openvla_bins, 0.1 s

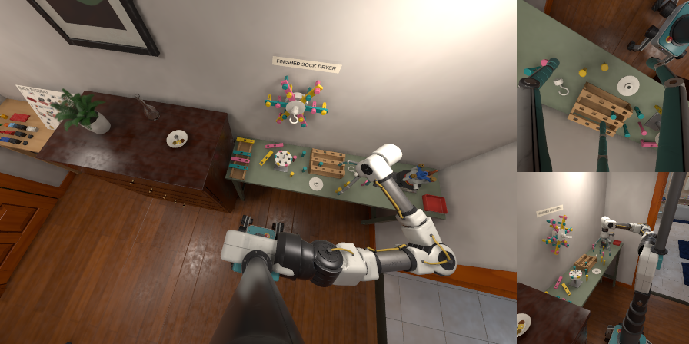R 484 46 924, 0 36 93, -98 -19 8, 175, tips 0 -96 200, 83 48 200, -83 48 200. Base. Camera 1854, -1 -36 -93

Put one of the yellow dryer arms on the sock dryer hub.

127 127 128 129 128 127 255 128 128 128 128 128 128 128 128 128 128 128 128
